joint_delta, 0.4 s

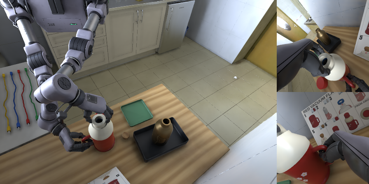R joints 49 -18 35 51 -36 4, 713 115 88, 3 91 -42, 100 -4 0, 0, tips 16 42 122, 21 52 126, 5 49 125, -12 41 60, -27 38 54. L joints 69 -18 27 -44 -104 97, 682 177 224, 1 0 -100, -4 -100 0, 53, tips 15 -12 125, 23 -80 126, 5 -80 126, -11 -40 66, -27 -38 59. Torso joints 380. Base. Camera 1031 241 776, -65 18 -74, 19 98 7

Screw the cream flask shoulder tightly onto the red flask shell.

Rt501502500i500498499m500499499r500500499l500500500 L499500502500500496481t503456486i498522495m500522493r500500497l500500497 B500500500
